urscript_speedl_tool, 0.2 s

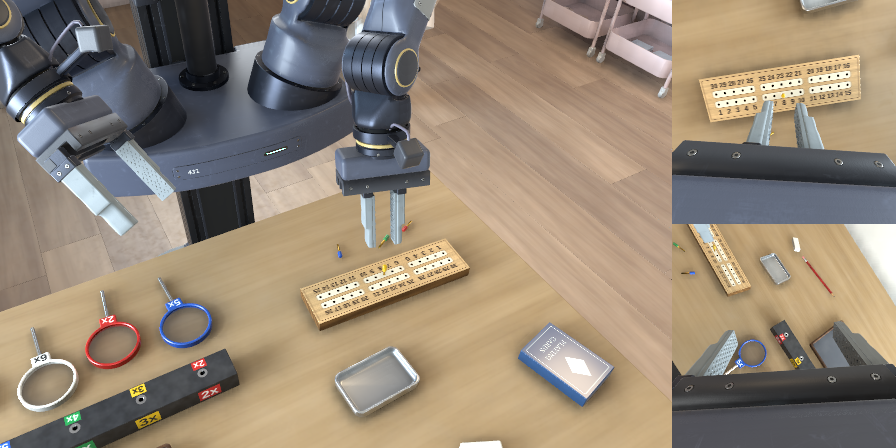R -200 412 461, 65 68 -35, -5 -42 -90, 110. L 66 548 551, 6 96 -29, -98 0 -20, 24. Camera 626, 0 69 72, 100 -1 0

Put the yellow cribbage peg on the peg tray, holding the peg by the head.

speedl(in_tool([0.000, 0.000, 0.000, 0.00, 0.00, 0.00]), a=5) # right
rq_move(0) # right
speedl(in_tool([-0.002, -0.001, -0.004, 0.00, 0.00, 0.00]), a=5) # left
rq_move(199) # left
